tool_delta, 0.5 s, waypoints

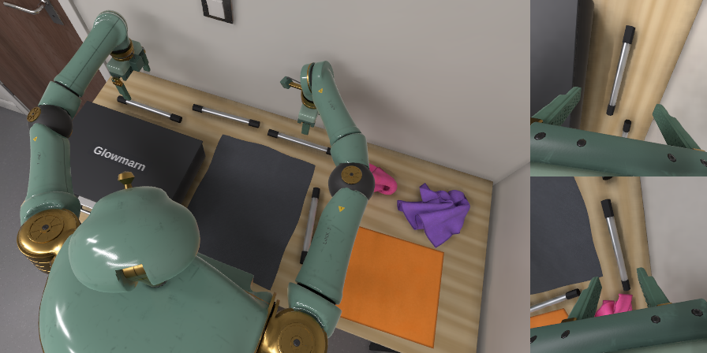R 145 885 582, 3 100 6, 33 -7 94, 55. L -381 883 722, 0 100 0, 36 0 93, 110. Base. Camera 1838, 2 91 41, 100 -2 0

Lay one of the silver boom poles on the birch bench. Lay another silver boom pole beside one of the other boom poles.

R500497542500500500500 L500500543 B500500500
